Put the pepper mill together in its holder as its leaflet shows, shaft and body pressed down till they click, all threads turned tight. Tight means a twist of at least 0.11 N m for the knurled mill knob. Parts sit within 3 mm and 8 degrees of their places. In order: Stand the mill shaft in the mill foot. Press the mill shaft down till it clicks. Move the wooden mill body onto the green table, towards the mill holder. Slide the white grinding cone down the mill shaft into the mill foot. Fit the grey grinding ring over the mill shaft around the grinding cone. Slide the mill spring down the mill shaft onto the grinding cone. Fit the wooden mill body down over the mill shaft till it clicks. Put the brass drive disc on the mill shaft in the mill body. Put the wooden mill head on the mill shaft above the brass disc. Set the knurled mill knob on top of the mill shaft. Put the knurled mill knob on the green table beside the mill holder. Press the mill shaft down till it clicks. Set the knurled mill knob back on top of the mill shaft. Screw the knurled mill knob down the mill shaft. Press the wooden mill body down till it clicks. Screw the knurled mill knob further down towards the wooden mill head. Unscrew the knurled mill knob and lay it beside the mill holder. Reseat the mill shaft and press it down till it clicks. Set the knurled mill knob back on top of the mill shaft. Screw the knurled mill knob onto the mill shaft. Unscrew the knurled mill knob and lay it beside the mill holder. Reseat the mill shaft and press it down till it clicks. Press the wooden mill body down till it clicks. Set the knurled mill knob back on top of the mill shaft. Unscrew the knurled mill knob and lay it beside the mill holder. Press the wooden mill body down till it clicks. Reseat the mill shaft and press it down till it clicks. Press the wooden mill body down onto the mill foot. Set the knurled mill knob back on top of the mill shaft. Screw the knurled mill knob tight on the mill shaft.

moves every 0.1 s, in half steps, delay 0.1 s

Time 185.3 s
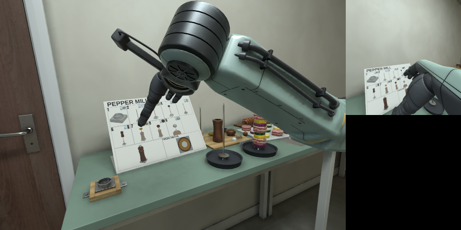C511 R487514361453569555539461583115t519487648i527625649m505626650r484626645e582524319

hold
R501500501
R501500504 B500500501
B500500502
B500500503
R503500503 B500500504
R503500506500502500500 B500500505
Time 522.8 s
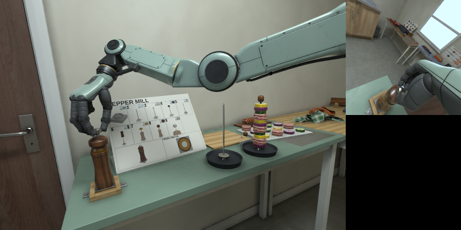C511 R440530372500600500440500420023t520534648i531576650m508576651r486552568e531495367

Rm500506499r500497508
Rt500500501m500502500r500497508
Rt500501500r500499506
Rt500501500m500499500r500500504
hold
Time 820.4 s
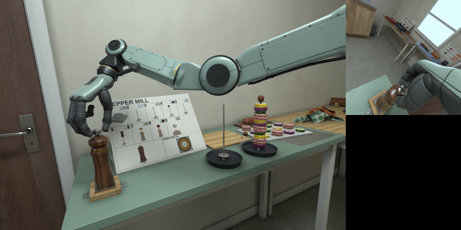C511 R440531372500600500439500420035t519529649i531582650m508583650r487548579e531495367

hold
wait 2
Rt500503500i500499501m500497500
Rt500506500i500496501m500494500
Ri500495500
Rt500505500i500493500m501494500
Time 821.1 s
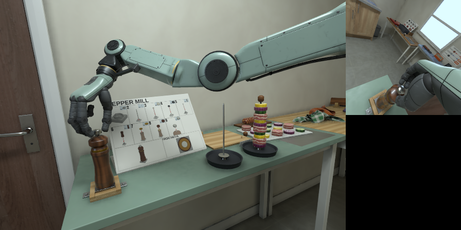C511 R440531372500600500440500420030t519532649i531581651m508581650r487548579e531495367

Rt500505500i500493500m501494500
Rt500505500i500494500m500494500
Rt500500499i500498499m500494499
Rt501504499i500496499m500498499
Rt502518495i499490497m499493497r500500498
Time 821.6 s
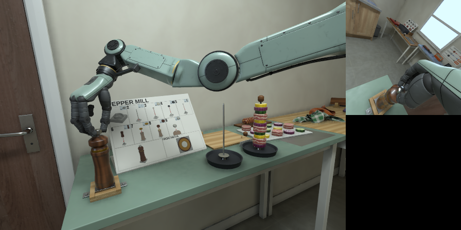C511 R440531372500600500440500420019t519536649i531574651m508572651r487548579e531495367

Rt503529491i498486496m499490495r500500496
Rm499489495
Rt503527491i497484495m500488495r500500496
Rr500500497
Rt503526490r500500497
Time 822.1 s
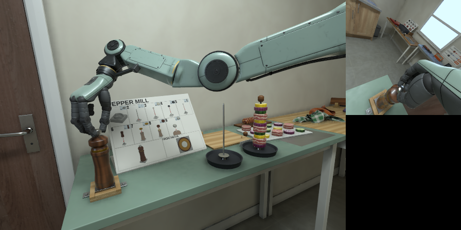C511 R440531372500600500440500420014t519539649i532573651m508571650r487548575e531495367

Ri496484494r500501497
R500498500
R500494500r500501497
R500490500
R500492500t504527490r500501497
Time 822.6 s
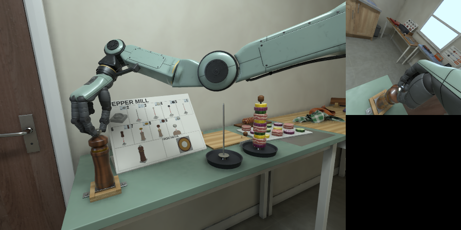C511 R440530372500600500440500420014t519538649i531573651m509571650r487549570e531495367

R500494500
Rt504528490r500502498
Rt504531488i497482493m499487494
Rt505535486i496480492m498485493
Rt505535485m498485492
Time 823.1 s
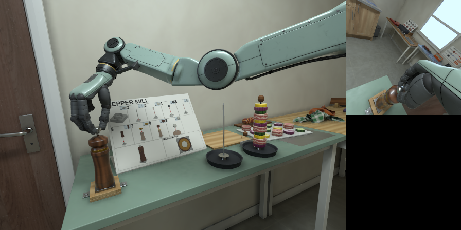C511 R440529372500600500440500420014t519539649i532573651m509571650r486551567e531494367

hold
Rm500486493
Ri496479492
R502500499
R502504499
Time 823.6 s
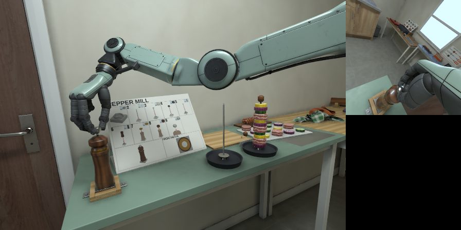C511 R440529372500600500440500420014t519539648i531573651m507570649r486552567e531495367

R500508500
R500508500
R500506500
R500504500
hold
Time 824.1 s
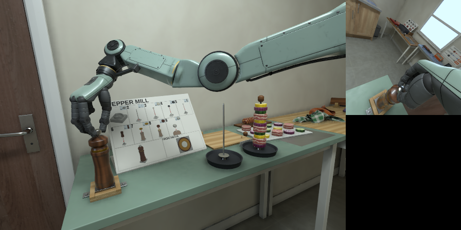C511 R440531372500600500440500420014t519539648i530573651m507570649r486552567e531495367

hold
R500506500
R500510500
R500514500
R500518500
R498520501
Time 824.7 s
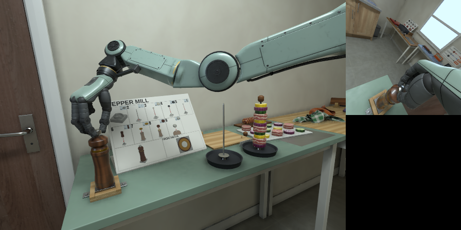C511 R440531372499600500440500420013t519539648i530573651m507570649r486552567e531496367

R498522501
hold
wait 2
R501516502t504534486i497478491m500487494
R501512502500504497500
R498512501499520498500
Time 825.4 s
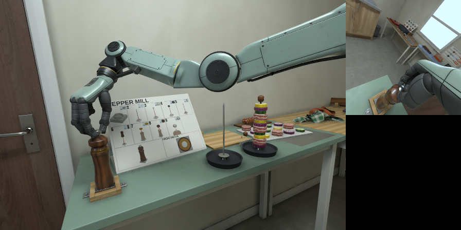C511 R440532372499600500440500420013t519539648i531573651m508570649r486552567e531496367

R500512500499538498500
R503512500502550499500
R502512499502560499500
R500512500499566498500
R500512500500572497500
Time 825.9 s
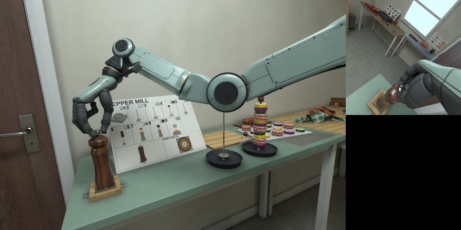C511 R440532372499600500415499448013t518539648i532572650m508570649r486552567e536511363

R502512499502578499500
R500512497502582499500
R500512497500586497500
R500512497500586497500
R499512498502586499500
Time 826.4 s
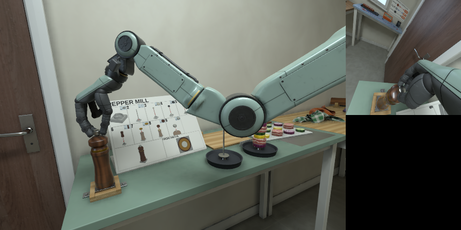C511 R441532372499600499402500520013t518539648i532572650m508570649r486552567e540523352

R500512497503586497500
R500512497502586496500
R499512498500584497500t507534486
R499512498502582499500
R500512497502574496500
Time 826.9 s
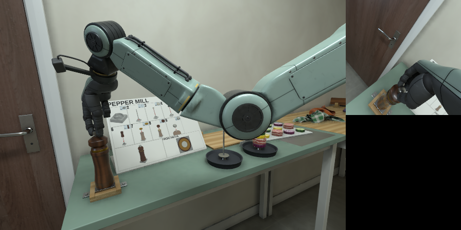C511 R441532372499600499454500589013t518539648i532572650m508570649r486552567e532515338

R500512497502564496500
R499512498500558497500
R499512498500552497500
R499512498500546497500
R499512498499532498500
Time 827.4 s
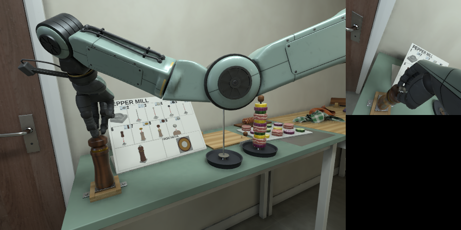C511 R441532371499600500505500600013t518539648i532572650m508570649r486552567e525500335

R502512499499514498500
Rt507534486i495478491m499487495
hold
hold
R500508500
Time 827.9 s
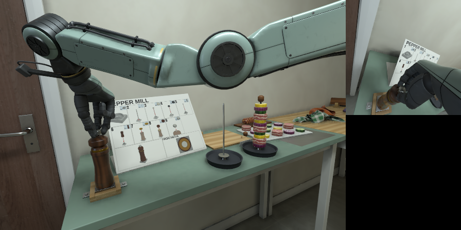C511 R441532371499600500520500598013t518539648i532572650m508570649r486552567e523493335

R500502500
R500500500
R500498500
hold
hold
